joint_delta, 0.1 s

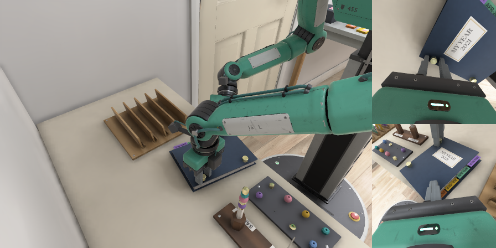R joints -29 1 13 114 58 -55 111, 386 -232 40, 65 52 -56, 62 -78 0, 0. L joints 71 -11 -116 56 86 -61 168, 555 -145 40, 0 0 -100, -99 -11 0, 27. Torso joints 767. Base. Camera 851 152 617, -46 -58 -67, -77 64 -2

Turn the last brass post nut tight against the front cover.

R502500499497493498503500 L500500501498501499497483 B500500500
